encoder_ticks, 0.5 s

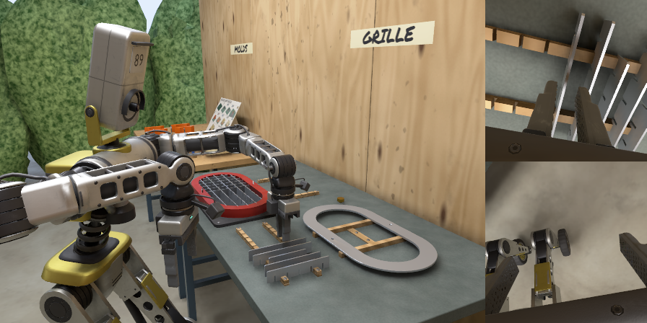R joints 138 70 -124 127 -72 90 -128, 329 -280 156, 0 0 -100, 0 -100 0, 110. L joints 94 17 -98 75 -84 85 90, 510 59 64, 0 0 -100, 53 -85 0, 21. Torso joints 345. Base. Camera 589 -948 569, -18 95 -27, 98 18 -4
3614,2844,633,3494,1234,3073,595,110,3120,2241,935,2904,1087,3013,3071,21,345,0,0,2048

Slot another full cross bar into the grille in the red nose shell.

3614,2845,633,3494,1234,3073,595,110,3120,2245,934,2908,1086,3011,3071,21,345,0,0,2048
